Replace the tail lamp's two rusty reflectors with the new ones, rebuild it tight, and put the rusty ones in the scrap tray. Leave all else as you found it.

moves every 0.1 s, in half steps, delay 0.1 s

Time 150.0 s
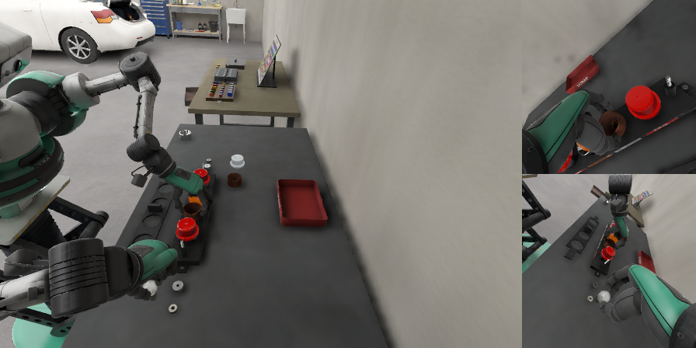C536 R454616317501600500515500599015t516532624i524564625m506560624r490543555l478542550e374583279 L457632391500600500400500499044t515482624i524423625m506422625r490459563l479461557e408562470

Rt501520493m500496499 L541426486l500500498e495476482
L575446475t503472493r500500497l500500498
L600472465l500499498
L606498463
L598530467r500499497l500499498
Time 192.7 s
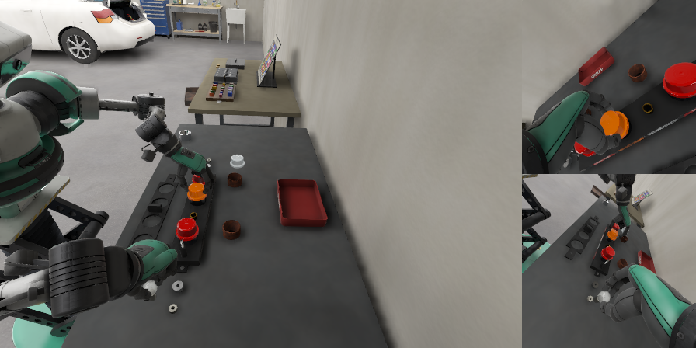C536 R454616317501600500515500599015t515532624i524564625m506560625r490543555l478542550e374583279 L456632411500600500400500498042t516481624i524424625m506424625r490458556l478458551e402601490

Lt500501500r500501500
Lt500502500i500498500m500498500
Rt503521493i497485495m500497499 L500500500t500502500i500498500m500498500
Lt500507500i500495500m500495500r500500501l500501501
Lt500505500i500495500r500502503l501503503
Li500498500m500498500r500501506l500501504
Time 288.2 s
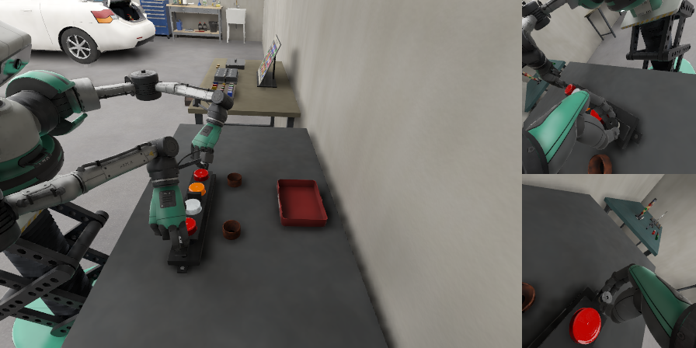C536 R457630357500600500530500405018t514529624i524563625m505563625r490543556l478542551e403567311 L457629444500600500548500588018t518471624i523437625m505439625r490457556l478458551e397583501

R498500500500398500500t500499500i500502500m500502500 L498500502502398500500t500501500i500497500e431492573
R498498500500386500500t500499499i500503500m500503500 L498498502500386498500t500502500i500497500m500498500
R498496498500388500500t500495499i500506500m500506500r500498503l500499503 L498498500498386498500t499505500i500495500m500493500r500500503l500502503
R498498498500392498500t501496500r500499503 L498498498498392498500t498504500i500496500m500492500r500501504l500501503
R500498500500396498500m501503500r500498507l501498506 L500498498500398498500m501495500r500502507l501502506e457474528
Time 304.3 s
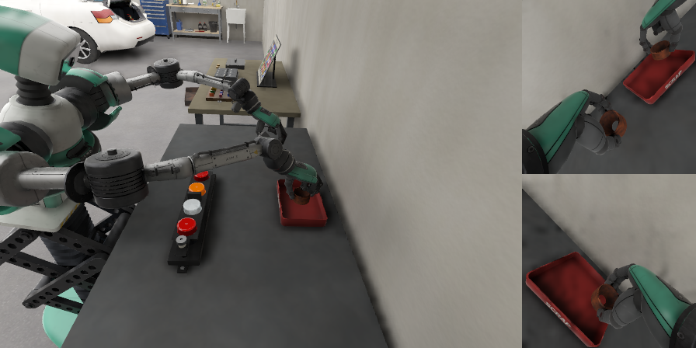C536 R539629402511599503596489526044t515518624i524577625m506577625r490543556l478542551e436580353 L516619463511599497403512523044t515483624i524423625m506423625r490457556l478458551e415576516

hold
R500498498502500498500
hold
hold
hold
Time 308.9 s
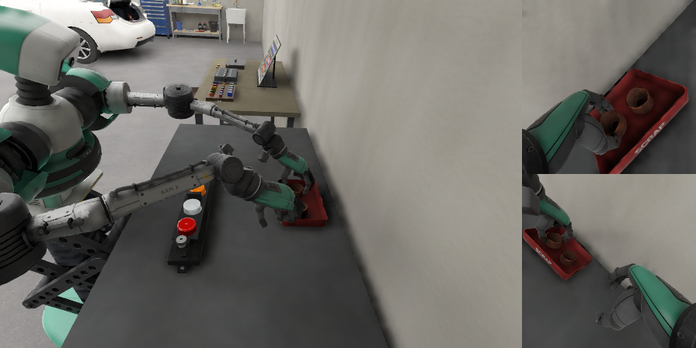C536 R516617362512599503596487525055t515512625i523582625m506582625r490540566l479539560e416571307 L538642424511599497404512524044t515483624i524423625m506423625r490457556l478458551e435588472

L500512498
hold
hold
hold
hold
L498502500
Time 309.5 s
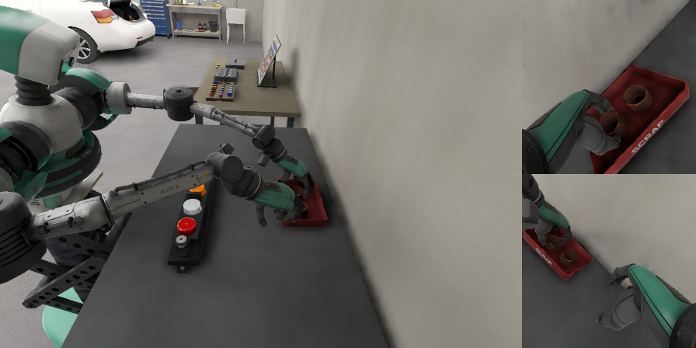C536 R516617362512599503596487525055t515512625i523582625m506582625r490540566l479539560e416571307 L538643424511599497404512524044t515482624i524423625m505423625r490457556l478458551e435589472

R502500500
hold
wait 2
R500500498 Lt501485497i499508499m500507498
Lt500501500i500501500m500501500
Li500499500m500499500
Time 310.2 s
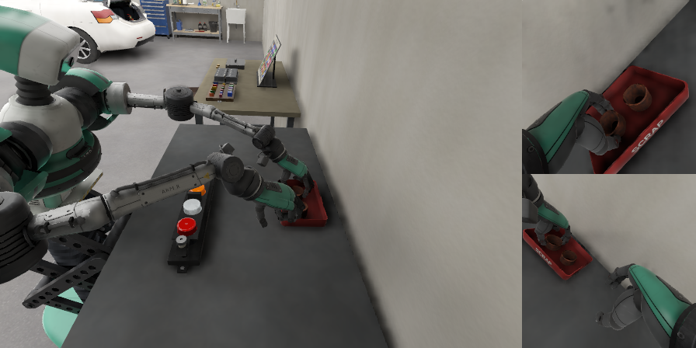C536 R516617362512599503596487525055t515512625i523582625m506582625r490540566l479539560e416572307 L538643424512599497404512524045t515483624i524423625m505423625r490457556l478458551e435589472

R500498500 Lt500501500i500498500m500498500
Lt500501500i500498500m500498500
Lt500502500i500497500m500497500
Lt500505500i500496500m500496500r500502504l500501503
Lt500503500m501498500r500501503
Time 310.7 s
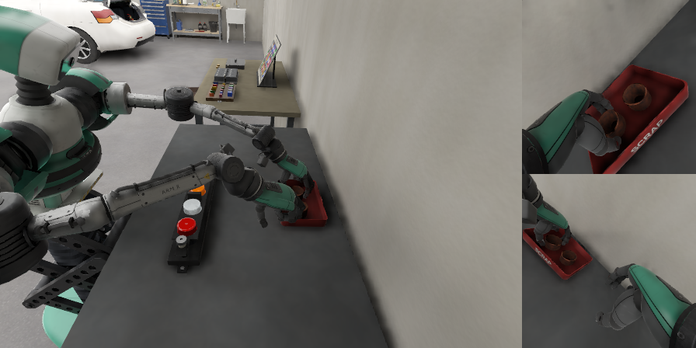C536 R516617362512599503596487525055t515512625i523582625m506582625r490540566l479539560e416572307 L538643424511599497404512524053t515487624i524419625m505419626r490457557l478459551e435589472

Li500499500r500502507l501502506
Lr500500504l501501503
L500490500r500500504
L500474500r500500502l500500502
L500448500r500500502
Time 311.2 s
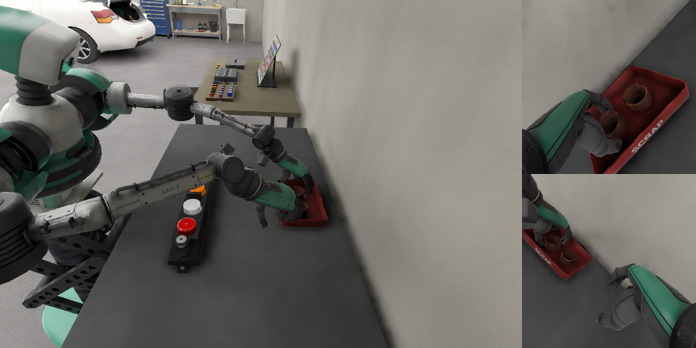C536 R516617362512599503596487525055t515512625i523582625m506582625r490540566l479539560e416572307 L538641424512599497404512524056t514489624i524418625m506418626r490459563l479461556e435588472

L500424502r500500502e500460506
L490412510l500500502
L475412523r500501501
L456426538r500501501
L441448553
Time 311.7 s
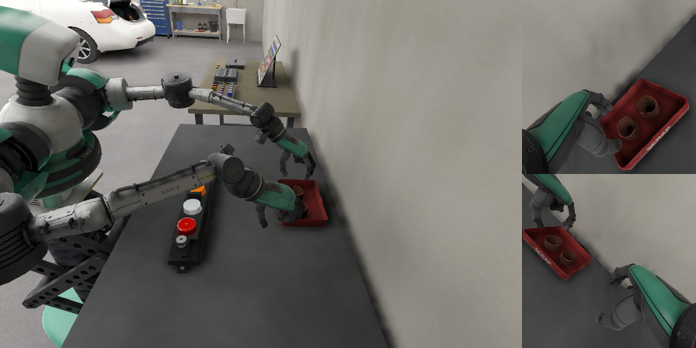C536 R516617362512599504596487525055t515512625i523582625m506582625r490540566l479539560e416572307 L534621427512599497404512524056t515489624i524418625m506418626r490459566l478461559e433577482

L429466563l501500500
L425474567e455474602
L433478557
L448484546
L467492528
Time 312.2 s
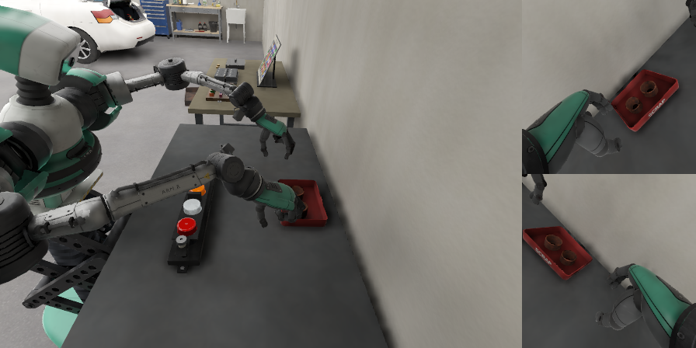C536 R516617362512599503596487525055t515512625i523582625m506582625r490540566l479539560e416572307 L517614442513599497404513524056t515489624i524418625m506418626r490460566l479461559e423572505

L483496513
hold
hold
hold
hold
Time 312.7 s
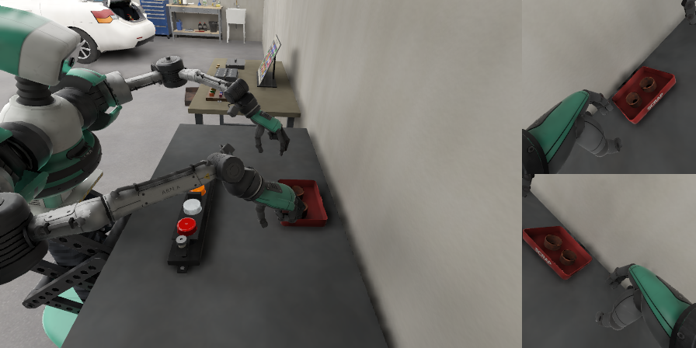C536 R516617362512599503596487525055t515512625i523582625m506582625r490540566l479539560e416572307 L515614443512599497404512524056t515489624i524418625m506418626r490460566l479461559e422572507

hold
hold
L500500500
hold
hold
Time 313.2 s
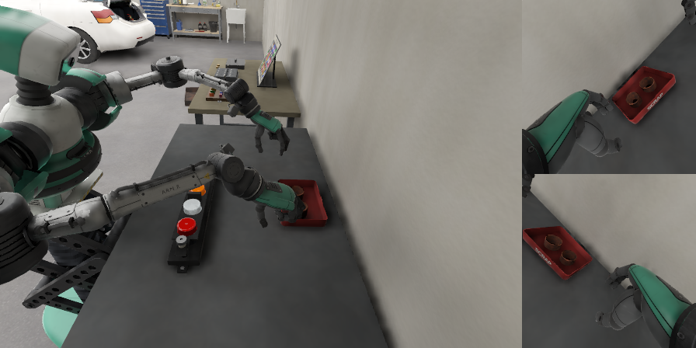C536 R516617362512599503596487525055t515512625i523582625m506582625r490540566l479539560e416572307 L515614443512599497404512524056t515489624i524418625m506418626r490460566l479461559e422572507

done
